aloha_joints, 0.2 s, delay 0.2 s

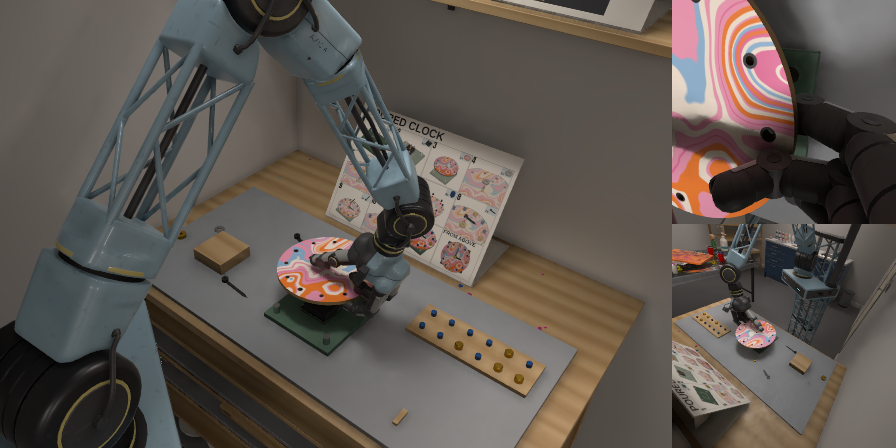R joints -33 38 -16 116 47 40 42, 565 274 939, -15 27 -95, 45 -84 -31, 66, tips 0 -117 161, 30 -12 164, 0 -27 118, -30 -13 163. Torso joints 582. Camera 164 -516 1778, 32 74 -59, 92 -39 2
[-0.577, 0.668, -0.282, 2.025, 0.813, 0.699, 0.728, 0.44, 0.000, -0.117, 0.161, 0.030, -0.012, 0.164, 0.000, -0.027, 0.118, -0.030, -0.013, 0.163, 0.582]

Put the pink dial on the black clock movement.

[-0.538, 0.648, -0.261, 2.076, 0.847, 0.671, 0.667, 0.47, 0.000, -0.117, 0.161, 0.030, -0.020, 0.158, 0.000, -0.022, 0.126, -0.030, -0.020, 0.156, 0.582]
